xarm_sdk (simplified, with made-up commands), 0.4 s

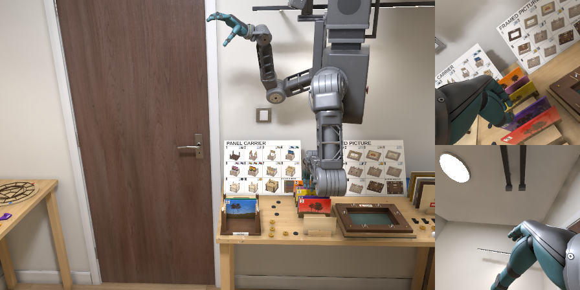R 502 91 878, 53 77 -34, 48 6 88, 96, tips 15 -12 123, 21 106 124, 4 106 125, -13 107 122. L 105 -53 152, 1 0 -100, -29 96 -1, 12, tips 15 -33 124, 21 -60 125, 4 -61 125, -13 -61 122. Base. Camera -78 1636 992, 34 -87 -35, -94 -35 -3
right.set_servo_cartesian([502.2, 91.4, 878.5, 111.4, -19.8, 138.0])
right.set_gripper_position(850)
right.move_thumb(15.0, -12.1, 123.1)
right.move_index(21.1, 105.7, 124.2)
right.move_middle(4.0, 106.3, 125.3)
right.move_ring(-12.5, 106.7, 121.6)
left.set_servo_cartesian([105.3, -52.7, 151.8, -179.7, 0.4, -163.1])
left.set_gripper_position(109)
left.move_thumb(15.0, -33.1, 124.3)
left.move_index(21.4, -60.1, 124.9)
left.move_middle(3.9, -60.7, 124.9)
left.move_ring(-12.6, -61.0, 121.5)
base.move(0.0, 0.0, 0.0)

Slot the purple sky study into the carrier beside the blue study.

right.set_servo_cartesian([502.5, 91.5, 878.9, 111.4, -19.8, 138.0])
right.move_thumb(14.9, -12.0, 123.1)
left.set_servo_cartesian([90.2, -60.7, 139.3, -179.6, 0.4, -163.2])
left.move_thumb(15.1, -32.8, 124.3)
left.move_index(21.4, -60.9, 124.9)
